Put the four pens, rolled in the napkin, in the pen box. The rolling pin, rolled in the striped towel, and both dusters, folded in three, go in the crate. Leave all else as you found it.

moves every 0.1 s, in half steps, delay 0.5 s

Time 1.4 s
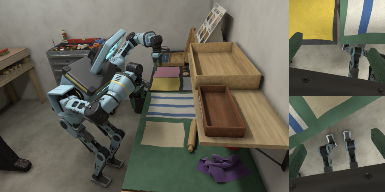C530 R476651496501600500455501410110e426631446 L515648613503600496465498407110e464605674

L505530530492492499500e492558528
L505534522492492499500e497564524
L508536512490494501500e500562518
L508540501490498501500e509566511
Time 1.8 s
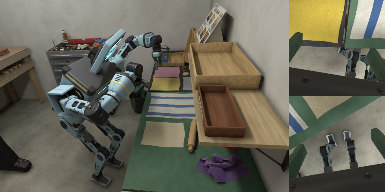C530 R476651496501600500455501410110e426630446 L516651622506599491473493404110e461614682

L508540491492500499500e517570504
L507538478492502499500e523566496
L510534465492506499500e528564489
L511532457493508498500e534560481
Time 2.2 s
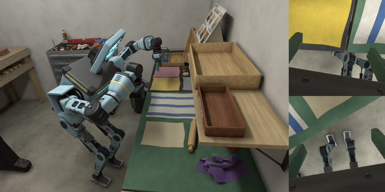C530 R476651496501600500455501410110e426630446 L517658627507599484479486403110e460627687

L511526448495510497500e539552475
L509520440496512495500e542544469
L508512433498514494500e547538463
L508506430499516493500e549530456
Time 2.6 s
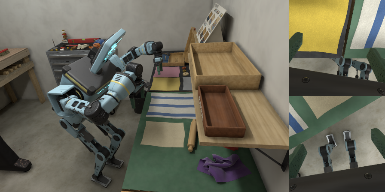C530 R476651496501600500455501410110e426630446 L519666623507597477477479405110e465642686

L507500428501516489500e546520455
L504496428501516489500e547512450
L503490429502516487500e544504452
L500486432505516488500e542496451
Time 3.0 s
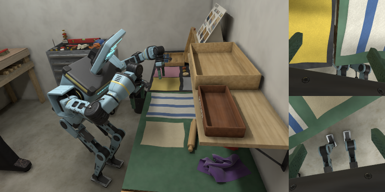C530 R476651496501600500455500411110e426631446 L521671611507596474468477408110e474652679

L498484436505514488500e539492451
L498482439504514486500e533488456
L497482447504514486500e529484457
L497482453505512488500e526484460
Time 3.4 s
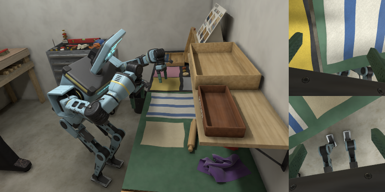C530 R476651496501600500455501411110e426630446 L523670596512596474456481412110e484655669

L495482457505510488500e523482462
L496484464504508489500e516482473
L497486471502506490500e512484480
L497488479503504492500e510488484
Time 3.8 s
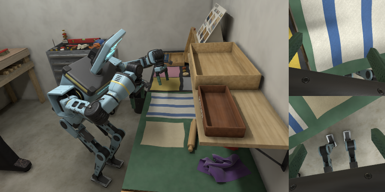C530 R476651496501600500455501410110e426630446 L522667583518595476445490417110e492652659

L497492484503504495500e508492485
L497496490e505496490
L499498496
hold
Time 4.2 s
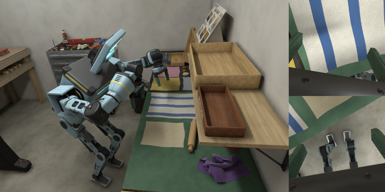C530 R476651496501600500455501410110e426630446 L522663575524594478440497420110e496649653

hold
hold
hold
R498502504503502500500
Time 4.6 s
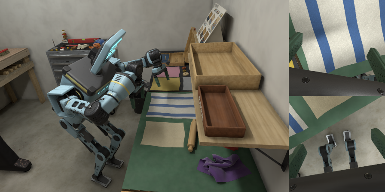C530 R476651496501600500455501410110e426630446 L521662572526594479438500421110e497647650

R498504510506502500500
R497504515510504502500
R496506520514506504500e495504494
R495506525518510506500e495504494
R493506532521512506500e494504492
R493506538525514508500e492508491
R489504543529516509500e495514491
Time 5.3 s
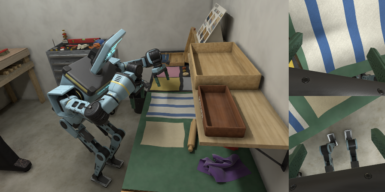C530 R475651497500600503454503411110e426632446 L521662572526594479438500421110e497647650

R488500547534518513500e495518491
R485496550537522519500e494520490
R484486553538524520500e491514489
R483484557542528525500e488520486
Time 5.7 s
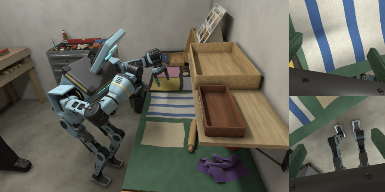C530 R474653503497598517448513416110e425632445 L521662572526594479438500421110e497647650

R485472560546530529500e490518488
R487466556547532536500e490522488
R490454553549534542500e486518486
R493444548551536548500e484520485
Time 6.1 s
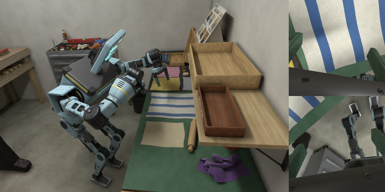C530 R471652513491590542434526430110e424636443 L521662572526594479438500421110e497648650

R501438538552538555500e484526485
R509430529553538562500e486528486
R520422517554536570500e483526486
R531422505556534575500e483526486
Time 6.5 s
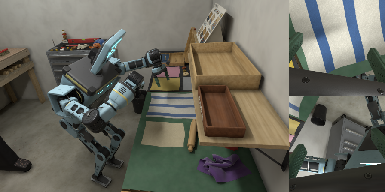C530 R468646526485569571414526456110e422639440 L521662572526594479438500421110e497647650

R545424491557534583500e480530486
R557432475557532588500e481530487
R567442461558528593500e477530485
R579456448562526597500e478528487
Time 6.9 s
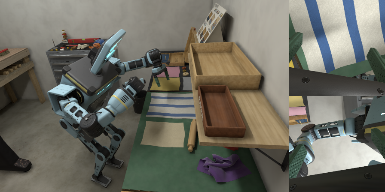C530 R469629533488524596401489490110e418644437 L521662572526594479438500421110e497647650

R587474442562524597500e481526490
R588494446555524590500e488524495
R584510463548522580500e497520500
R577522482540522568500e509516508
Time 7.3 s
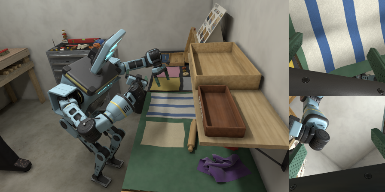C530 R479616530506486599420440496110e414650434 L521662572526594479438500421110e497647650

R571530503530522556500
R559532520520522548500
R550534531512522542500
R544536533510522539500
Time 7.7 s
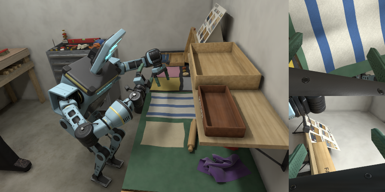C530 R497612519542463583474408472110e412654433 L521662572526594479438500421110e497647650

R537540534507522539500
R529544533507520539500
R522546532506522537500e533492530
R518548527504522539500e530494529
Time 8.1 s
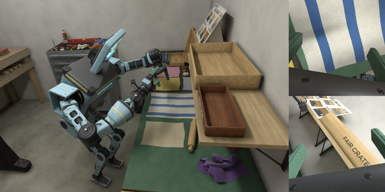C530 R511618520568471567507411454110e417656437 L521662572526594479438500421110e497647650

R511548519504522539500e527496529
R505554509509522542500e524494525
R502558496515526548500e518488518
R497558481520530551500e514480514
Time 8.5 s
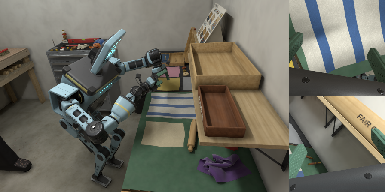C530 R519627527583489554524419447110e424657444 L521662572526594479438500421110e497647650

R490556467525534555500e509476508
R484558453529540559500e503470497
R477554446531544558500e500464494
R470546447530546553500e499466496
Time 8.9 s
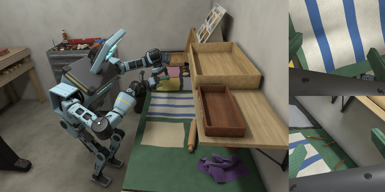C530 R521638531591513540538432437110e429656449 L521662572526594479438500421110e497647650

R464540449526546549500e496468495
R461534452522544544500e497468497
R458528454519542541500e496468495
R457522458516542537500e497472497
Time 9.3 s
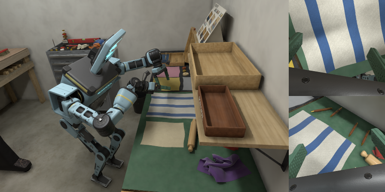C530 R518650523587545522540463416110e430650449 L521662572526594479438500421110e497648650

R456514461514540532500e495478494
R455512465512538529500e495482494
R457508468508534528500e495476497
R460504474505530525500e496478498
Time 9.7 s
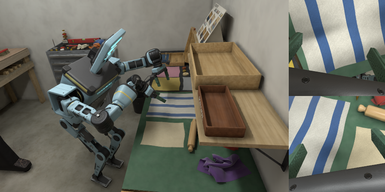C530 R510659512571570506517491402110e429644448 L521662572526594479438500421110e497647650

R463502479504528520500e496482498
R468504480501524517500e499490498
R472498482502520514500e497486500
R477500485500516513500
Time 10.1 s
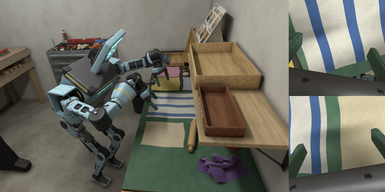C530 R501662504553585496489502401110e428639447 L521662572526594479438500421110e497647650

R482494489502514509500
R486504493501510507500
R493500495
R496500498500502503500
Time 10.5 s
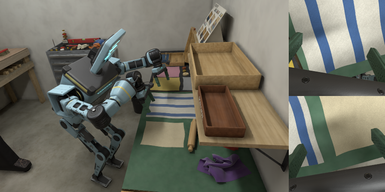C530 R493663499539592489469502405110e427636446 L521663572526594479438500421110e497648650

hold
hold
hold
B501499502
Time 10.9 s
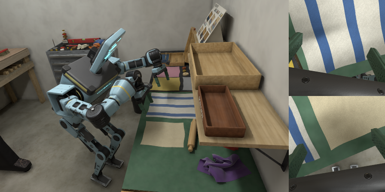C530 R490662497532594487461500408110e427635446 L521662572526594479438500421110e497647651

B509495509
B521489522
B534482536
B544477547
B551474554
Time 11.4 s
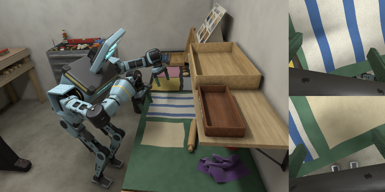C530 R489662497531594486460500408110e427635446 L521662572526594479438500421110e497647651

B554472557
B552473556
B547476551
B538480541
